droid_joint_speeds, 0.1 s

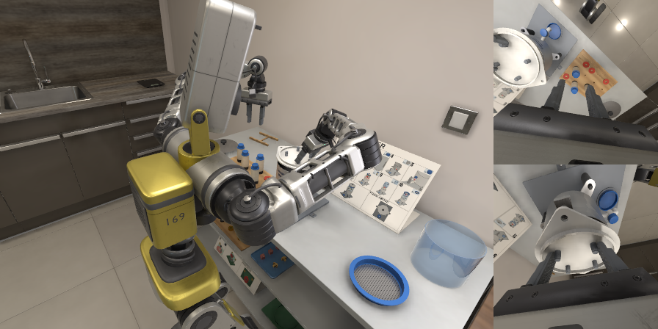R joints 108 8 -112 66 -47 60 133, 516 68 244, -2 45 -89, -100 -6 -1, 79. L joints 115 56 -89 104 -70 108 -98, 401 255 353, 0 0 -100, -50 86 0, 40. Torso joints 415. Base. Camera -202 -550 767, 49 70 -53, 83 -56 3

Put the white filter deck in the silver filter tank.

[-0.05, 0.00, -0.02, 0.01, -0.02, -0.05, -0.01, 0.38, 0.00, 0.00, 0.00, 0.00, 0.00, 0.00, 0.00, 0.63, 0.000, 0.000, 0.000, 0.00]
